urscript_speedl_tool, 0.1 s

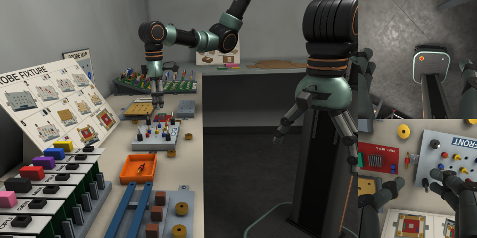R -88 243 848, 0 100 0, 12 0 -99, 37, tips 0 -28 145, 12 26 147, -12 27 147. L 249 234 425, 0 100 0, -61 0 79, 126, tips 0 75 145, 12 -74 147, -12 -74 147. Base. Camera 348, -2 35 94, 100 5 0

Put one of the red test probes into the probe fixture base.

speedl(in_tool([-0.015, -0.105, 0.003, -0.08, 0.01, 1.97]), a=5) # right
rq_move(179) # right
set_thumb([0.000, 0.000, 0.000]) # right
set_index([0.000, 0.000, 0.000]) # right
set_middle([0.000, 0.000, 0.000]) # right
speedl(in_tool([0.000, 0.000, 0.000, 0.00, 0.00, 0.00]), a=5) # left
rq_move(0) # left
set_thumb([0.000, 0.000, 0.000]) # left
set_index([0.000, 0.000, 0.000]) # left
set_middle([0.000, 0.000, 0.000]) # left
set_base([0.000, 0.000, 0.00])
